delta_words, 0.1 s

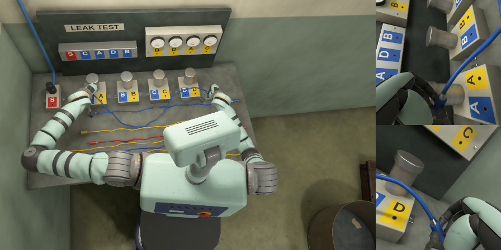R 289 1266 764, -16 97 20, 20 -17 97, 0, tips 16 29 90, 15 49 92, 5 29 65. L -298 1220 700, -40 85 33, -54 6 -84, 0, tips 15 -27 90, 15 -49 91, 5 -29 66. Base. Camera 1340, 13 90 41, 99 -14 0

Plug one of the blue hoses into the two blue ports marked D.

R left 17 up 2 away 6 tipaway 2 cw 3 tipleft 8t503521487i505479485m500501499 L right 16 up 12 away 18 tipaway 1 cw 8 tipright 1t501491496i502510495m500500500 B500500500
